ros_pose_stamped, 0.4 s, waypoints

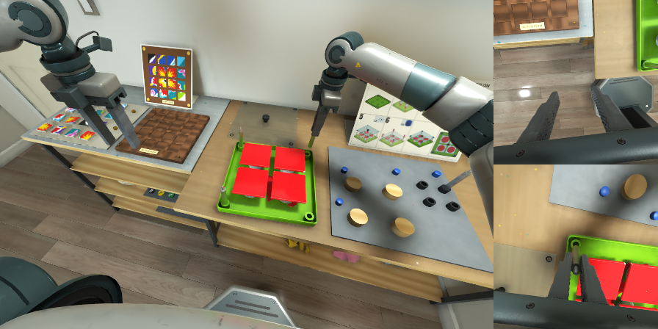R 694 -137 149, 0 0 -100, -100 1 0, 15. L 431 389 257, 0 0 -100, 0 -100 0, 60. Base. Camera 131 15 589, 63 11 -76, 17 -99 0
right_pose: {position: {x: 0.6938, y: -0.1368, z: 0.1492}, orientation: {x: -0.705, y: 0.710, z: 0.000, w: 0.000}}
right_gripper: {position: 0.0146}
left_pose: {position: {x: 0.4306, y: 0.3895, z: 0.2570}, orientation: {x: 1.000, y: -0.001, z: 0.001, w: 0.001}}
left_gripper: {position: 0.0601}
base: {forward: 0.0000, left: 0.0000, turn_left: 0.000}

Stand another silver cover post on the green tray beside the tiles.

right_pose: {position: {x: 0.6935, y: -0.1358, z: 0.1081}, orientation: {x: -0.706, y: 0.708, z: 0.000, w: 0.000}}
right_gripper: {position: 0.0066}
left_pose: {position: {x: 0.4308, y: 0.3892, z: 0.2571}, orientation: {x: 1.000, y: -0.001, z: 0.001, w: 0.001}}
